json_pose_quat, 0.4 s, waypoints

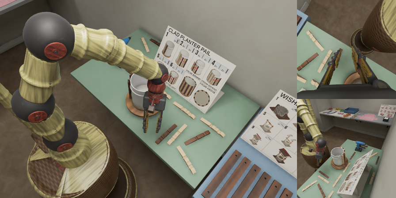R 342 -188 122, -31 -20 -93, -55 84 1, 40. Base. Camera 23 -472 1001, 40 38 -83, 69 -72 0
{"arm": {"position": [0.342, -0.188, 0.122], "rotation": [0.181, 0.282, -0.941, 0.050], "gripper": 0.040}, "base": [0.000, 0.000, 0.000]}

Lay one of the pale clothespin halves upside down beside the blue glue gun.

{"arm": {"position": [0.378, -0.267, 0.074], "rotation": [0.019, 0.035, -0.999, -0.001]}}
